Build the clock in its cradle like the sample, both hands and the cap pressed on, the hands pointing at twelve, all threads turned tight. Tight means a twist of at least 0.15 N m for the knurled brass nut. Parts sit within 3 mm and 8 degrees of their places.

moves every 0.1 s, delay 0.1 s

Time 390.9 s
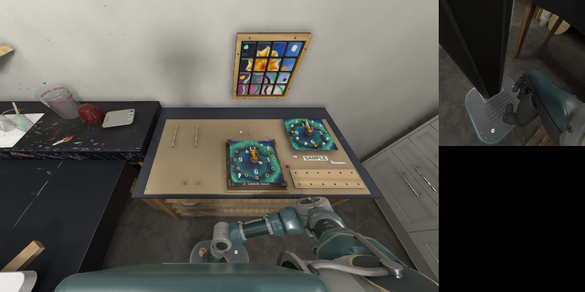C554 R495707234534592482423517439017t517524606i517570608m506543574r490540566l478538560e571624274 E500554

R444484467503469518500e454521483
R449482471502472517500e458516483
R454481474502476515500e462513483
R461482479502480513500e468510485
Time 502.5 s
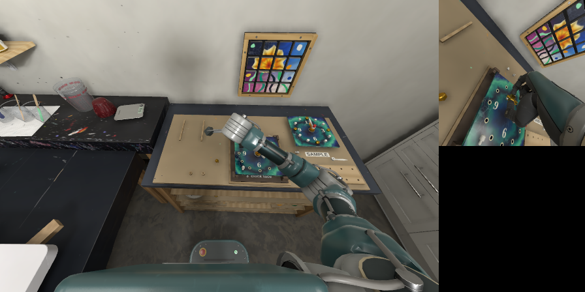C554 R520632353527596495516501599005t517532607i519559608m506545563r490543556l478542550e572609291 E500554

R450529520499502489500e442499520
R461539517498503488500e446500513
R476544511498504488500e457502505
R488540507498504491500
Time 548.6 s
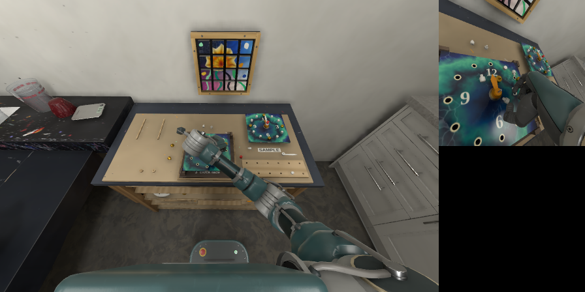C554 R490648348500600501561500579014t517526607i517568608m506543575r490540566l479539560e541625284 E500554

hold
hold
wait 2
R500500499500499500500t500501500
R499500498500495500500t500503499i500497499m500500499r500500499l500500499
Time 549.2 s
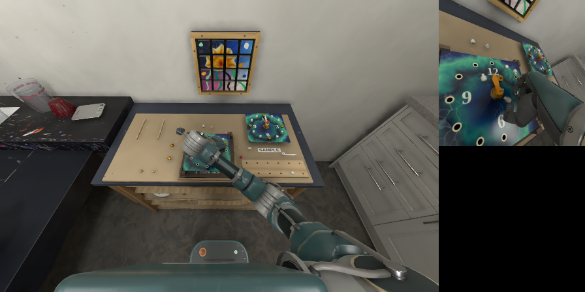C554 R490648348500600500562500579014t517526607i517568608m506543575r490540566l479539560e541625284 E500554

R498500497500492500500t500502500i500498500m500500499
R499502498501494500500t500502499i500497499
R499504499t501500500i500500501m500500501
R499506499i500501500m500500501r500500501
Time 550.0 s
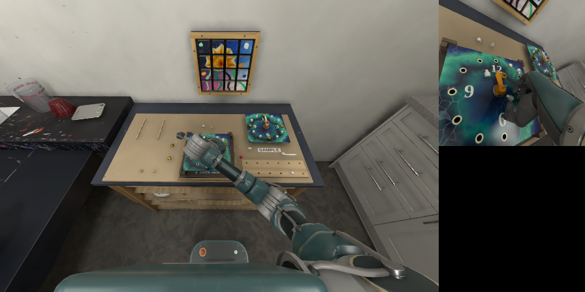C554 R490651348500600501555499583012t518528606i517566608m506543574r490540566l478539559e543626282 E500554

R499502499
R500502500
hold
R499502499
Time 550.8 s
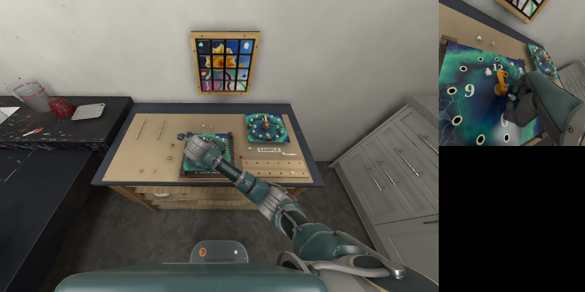C554 R490653348500600501555499583012t518528606i518566607m506543574r490540566l478539559e544626282 E500554

hold
Rt499500501
Ri500499501
hold
Rt500499500
Rt500500499
Rt500505500i500495500
R500500498499499500500t500505500
Ri500495500
Ri500495500
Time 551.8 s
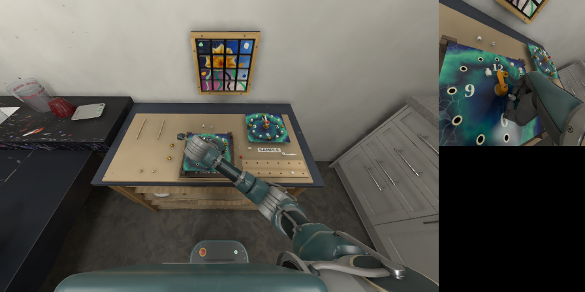C554 R490653348500600500555500584005t517532607i518562608m506543574r490540566l478539559e544626282 E500554

Rt500501500i500495500
Rt500502500i500495500
Rt500500499i500499499
Rt501503498i501497498m500500498r500500498l500500499
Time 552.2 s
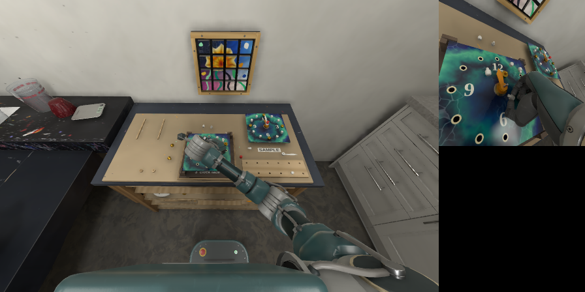C554 R490653348500600500555500584002t517533607i518558608m506543574r490540566l478539559e544626282 E500554

Rt501506496i501495496m500500497r500500497l501500497
Rm500500497r500500497
Rt501507497i501493497m500500497r500500497l501501497
Rt501506498m500500497r500500497
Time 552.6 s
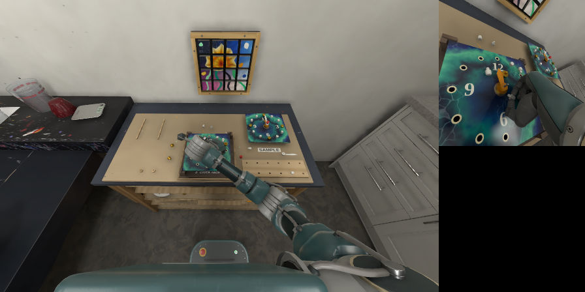C554 R490653348500600500555500584001t518534605i519557607m506543571r490540563l479539557e544626282 E500554

Rm500500497r500500497l500500498
Rm500500497r500500497l500500498
hold
Rm500500497r500501497l500501498
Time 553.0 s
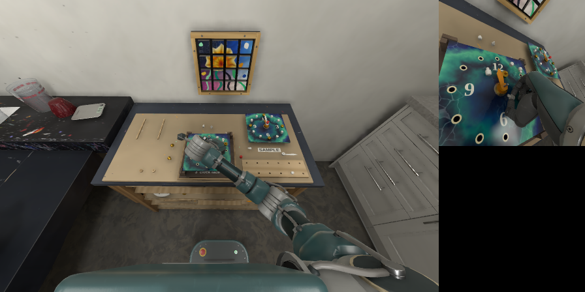C554 R490653348500600500555500584001t518534606i519557607m506543567r490540560l479540554e544626282 E500554

hold
Rm500500497l500501498
Rm500501498r500501499
hold
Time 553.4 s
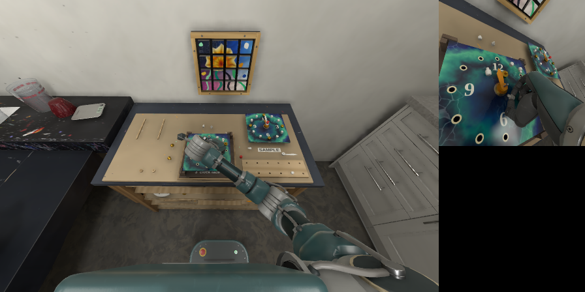C554 R490653348500600500555500584001t518534606i519557607m506544564r490541557l478541551e544626282 E500554

hold
R499498499m500501499r499501499l500501500
R499496499
R499494499
R499492499
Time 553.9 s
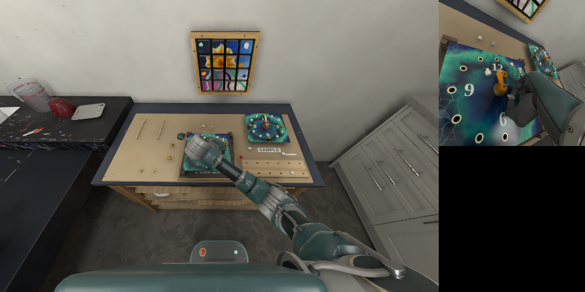C554 R490652348500600500555500584002t518534606i519557607m506545562r490542556l478542551e544626283 E500554

R500489499
R500486499
R499482499
R499478499
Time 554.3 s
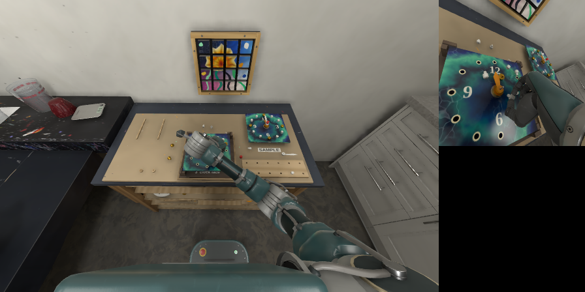C554 R490646348500600500555500584002t518534606i519557607m506545562r490542556l478542551e544625284 E500554

R498475499
R498473499e485500501
R498476500e474507490
R499484499e470511483
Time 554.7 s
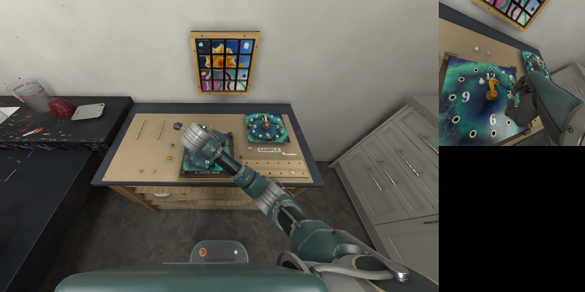C554 R490636348499600500555501584002t518534606i519557607m506545562r490542556l478542551e538625284 E500554

R500492498e480507488
Re492503495
hold
hold
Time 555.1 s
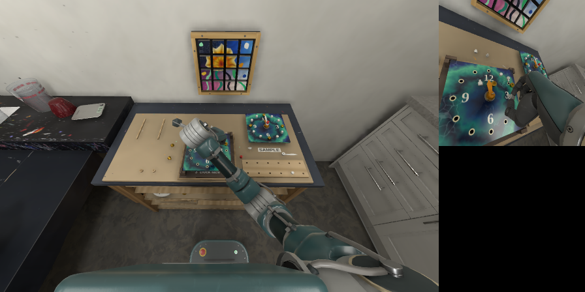C554 R490634348500600499555501584002t518534606i519557607m506545562r490542556l478542551e533627281 E500554

hold
R503500498501496497500
R508501498501492495500
R512502497501488494500
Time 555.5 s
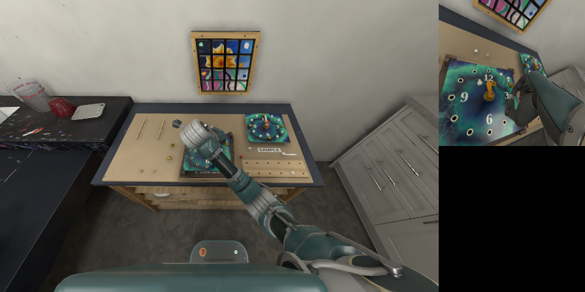C554 R492634348503600500550498586002t518534606i519557607m506545562r490542556l478542551e536627281 E500554

R514502496501486494500
R515502495502485492500
R516502495502484492500
R517502495502483491500
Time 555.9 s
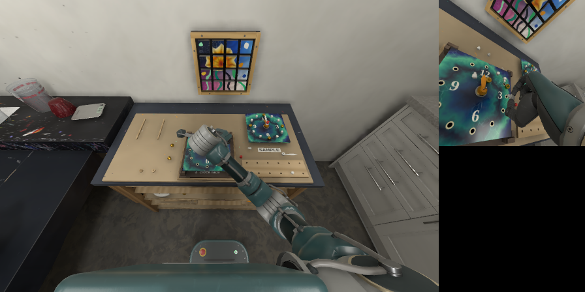C554 R497635347512599504533493594002t518534606i519557607m506545562r490542556l478542551e543628280 E500554

R517502495502482491500
R517502495502482492500
R517502495502483492500
R517502495502483492500
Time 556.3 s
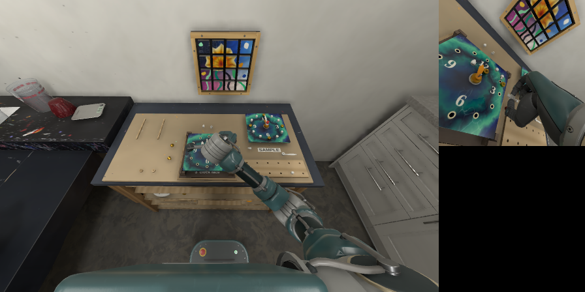C554 R506636345523597512505487599002t518534606i519557607m506545562r490542556l478542551e560627276 E500554

R516503494501483491500e536490494
R517503494502483491500
R517502495502483492500
R517502494502483492500
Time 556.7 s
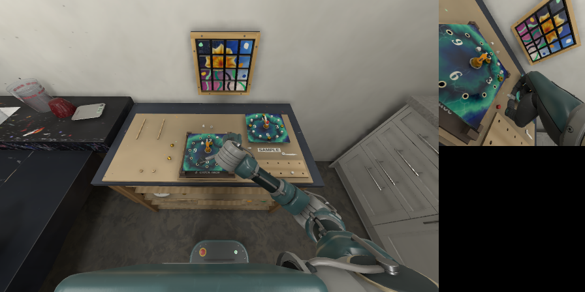C554 R514637344531593521479486597002t518534606i519557607m506545562r490542556l478542551e574623273 E500554

R517502495502483492500
R518503495502483491500
R518502495502483491500
R518502494501483492500
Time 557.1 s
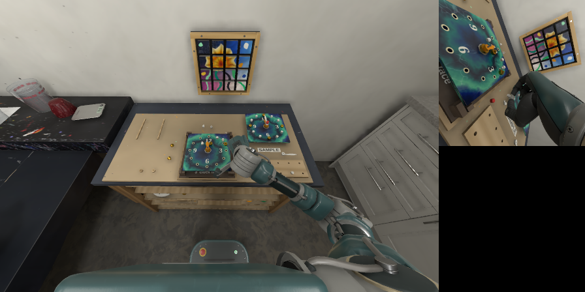C554 R521638343536588531454487588002t518534606i519557607m506545562r490542556l478542551e588616269 E500554

R517502494501483492500
R518503494502483492500
R518503495502483491500
R518503495502483491500
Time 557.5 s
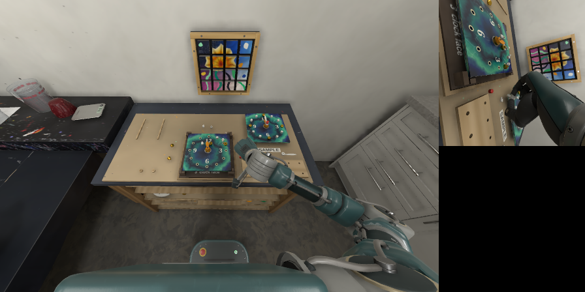C554 R529640341537583542433492574002t518534606i519557607m506545562r490542556l478542551e600606263 E500554

R518502495502483492500
R517502494502483492500
R515503493504485491500
R508504493509490490500
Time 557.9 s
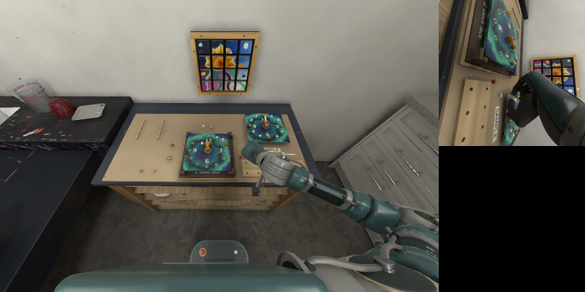C554 R536640340536578552419498558002t518534606i519557607m506545562r490542556l478542551e608598259 E500554

R503506491513495490500
R499506490516498491500
R498506490517499491500e497512484
R498506490517499490500
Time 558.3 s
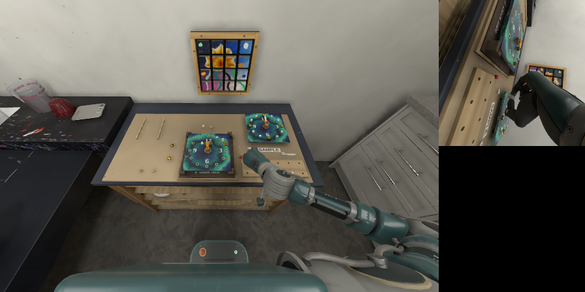C554 R538642337542558570414499552002t518534606i519557607m506545562r490542556l478542551e609599252 E500554

R498506490517499490500
R499507490517499490500
R499506491517499490500
R499506491517498490500
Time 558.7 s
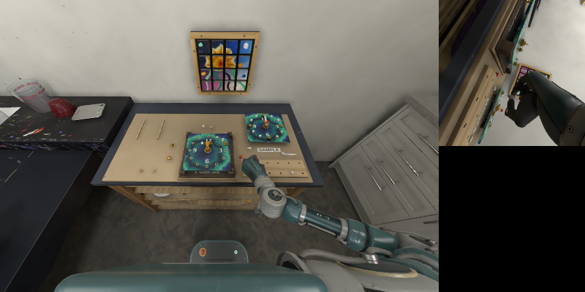C554 R538644334546537580414499550002t518534606i519557607m506545562r490542556l478542551e607603247 E500554

R499506491517498490500
R499506492516499490500
R499506493514499491500
R499509494511499493500
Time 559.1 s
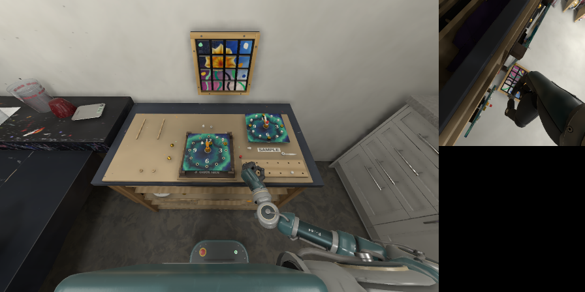C554 R537646331548509587412500548002t518534606i519557607m506545562r490542556l478542551e603609240 E500554

R499512496508499495500
R499514498
R499513499
R499508499
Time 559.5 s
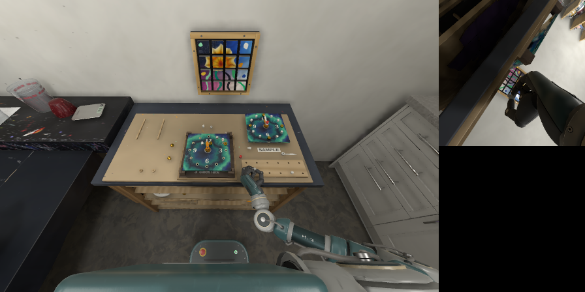C554 R537651330547501588412500547002t518534606i519557607m506545562r490542556l478542551e601612239 E500554

hold
R499500499
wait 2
R499500499501500500500
R499502499
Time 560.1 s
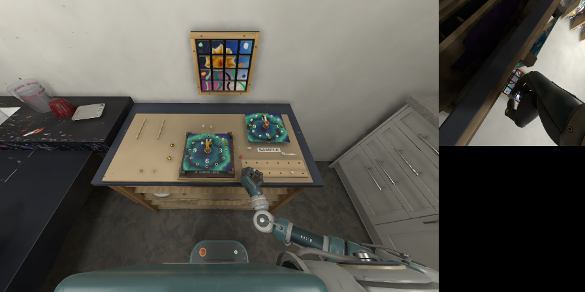C554 R537651330547501588412500547002t518534606i519557607m506545562r490542556l478542551e601613239 E500554

R499504500
R500505500
R500504500
R499504499
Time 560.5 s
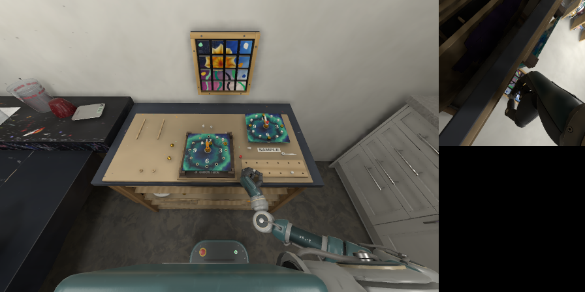C554 R538653330547500588412500547002t518534606i519557607m506545562r490542556l478542551e600613239 E500554

R499503499
R499503499
R499502499
R499502499
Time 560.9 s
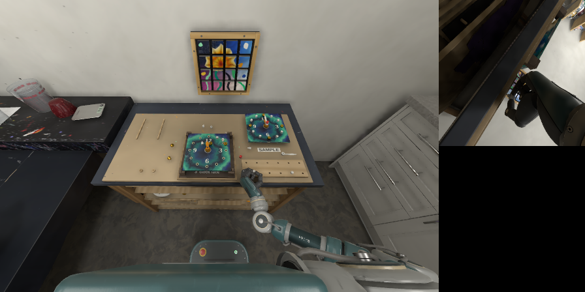C554 R537654330547500588412500547002t518534606i519557607m506545562r490542556l478542551e600614239 E500554

hold
R499502500
hold
R499501499
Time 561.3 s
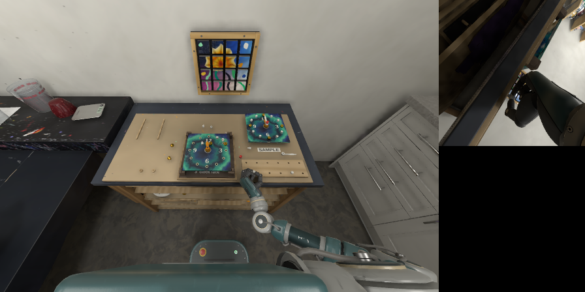C554 R537655330547500588412500547002t518534606i519557607m506545562r490542556l478542551e599614239 E500554

R499501499
R500502499
R499502500
R499502499
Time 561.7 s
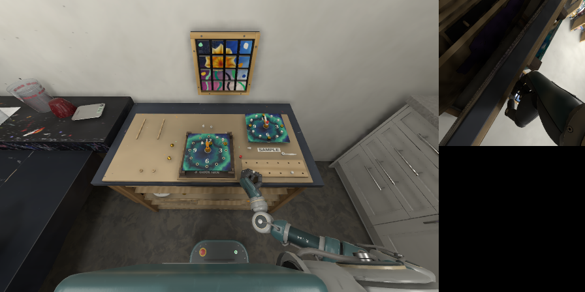C554 R537656330547500588412500547002t518534606i519557607m506545562r490542556l478542551e599614239 E500554

R499501499
R499499499
hold
hold
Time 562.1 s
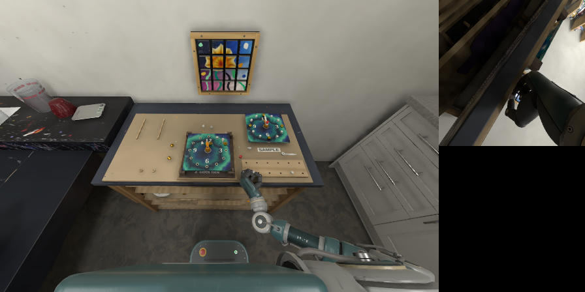C554 R537656330547500588412500547002t518534606i519557607m506545562r490542556l478542551e599615239 E500554

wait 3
Rt500505498i501495498
Rt500502499i500498499
Rt500499500i500501500
hold
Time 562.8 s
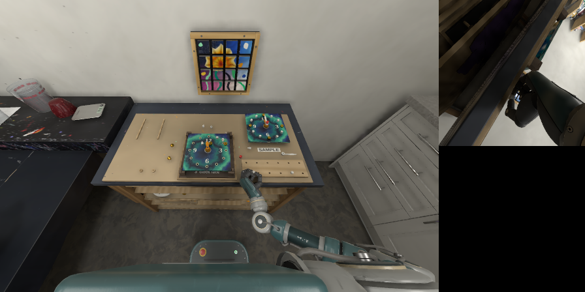C554 R537656330547500588412500547002t518534606i518557608m506545562r490542556l478542551e599614239 E500554

Rt500498500i500501499
Rt500497500i500502499
Rt500495501i499506500m500500501r500500501l500500501
Rt500493500i499509500m500499505r500500503l501498503
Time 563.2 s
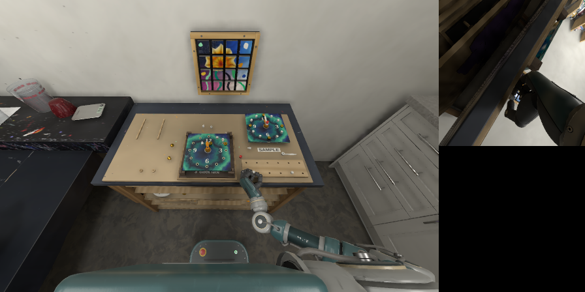C554 R537656330547500588412500547007t518531606i518560607m506545562r490542556l478542551e599614239 E500554

Rt500496500m500498507r500499503l501497504
Rm500498508r500498506l500499504
Ri500501501m500500506r500499505l500500503
Rm500500504r500499505l500500503
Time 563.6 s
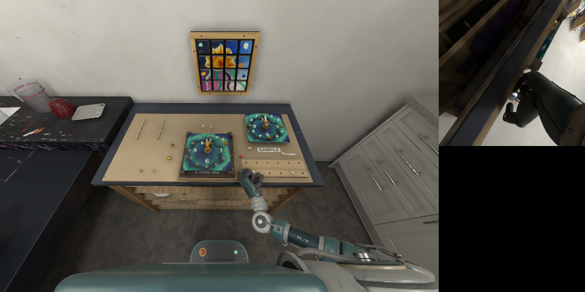C554 R537656330547500588412500547014t518526606i517568607m506543571r490541562l478540556e599614239 E500554

Rr500500502
Rm500500501r500500502l501500502
hold
Rl501500501
Rl500499501
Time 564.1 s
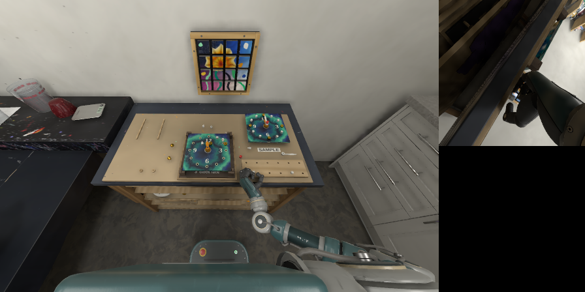C554 R537656330547500588412500547015t518526606i517568608m506543574r490540566l478539559e599614239 E500554

hold
R499498499
R499495499
R500493499
R500490500
R499487500
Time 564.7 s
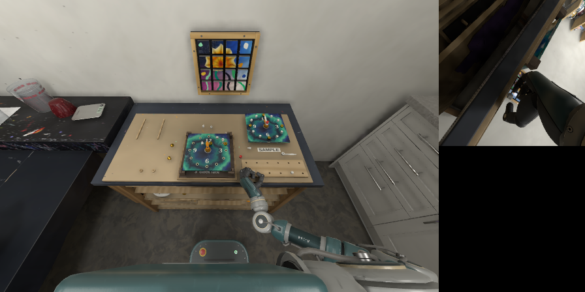C554 R538654330547500588412500547015t518526606i517568608m506543574r490540566l478539560e600613239 E500554

R498485499
R498485499
R499487499
R499491500
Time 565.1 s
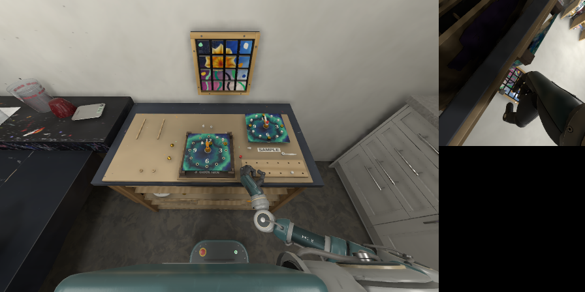C554 R537649330547500588412500547015t518526606i517568608m506543574r490540566l478539560e601612239 E500554

R499495499
hold
hold
hold
R499497501497502502500
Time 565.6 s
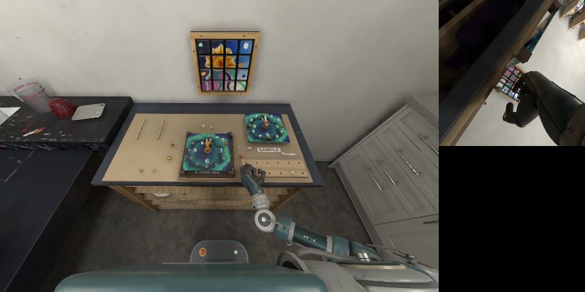C554 R537647330547500588412500547015t518526606i517568608m506543574r490540566l478539560e602611239 E500554

R499495502493504505500
R498492503490505508500
R498491503489506509500
R498490504487507510500
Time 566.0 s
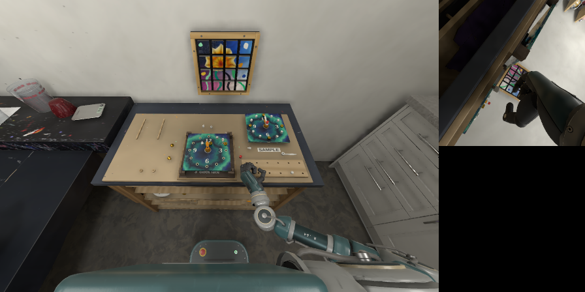C554 R537645331552513585415498552015t518526606i517568608m506543574r490540566l478539560e602611239 E500554

R499490504486508511500
R499489505486508511500
R499489505486508511500
R498490505486508512500
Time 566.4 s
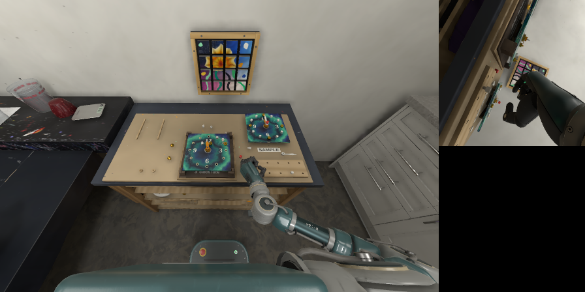C554 R538642332557537574421497562015t518526606i517568608m506543574r490540566l478539560e601612243 E500554

R498490505486508512500
R499490505486507511500e499497519
R499490505486507511500
R500491504486508512500
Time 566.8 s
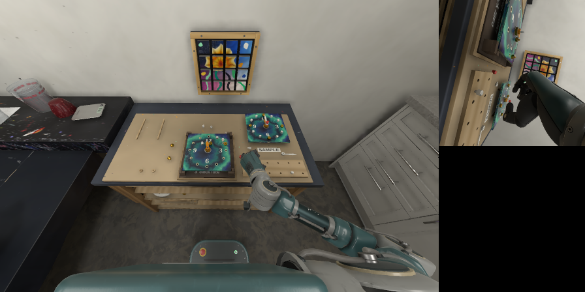C554 R538639334556560558429498570015t518526606i517568608m506543574r490540566l478539560e600612250 E500554

R499493501487508513500
R499496498490509514500
R499499495491510514500
R499500494492510515500
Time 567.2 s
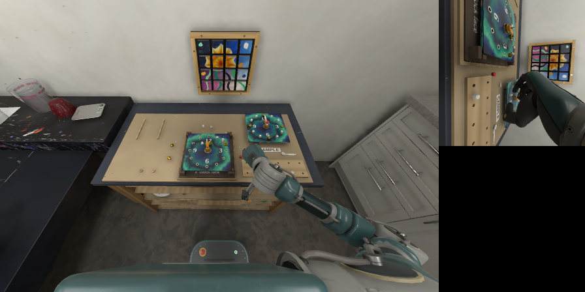C554 R537638334550576542437498578015t518526606i517568608m506543574r490540566l478539560e599612253 E500554

R500500494492510515500
R500500495492510515500
R500500495492510515500
R499500495492509515500
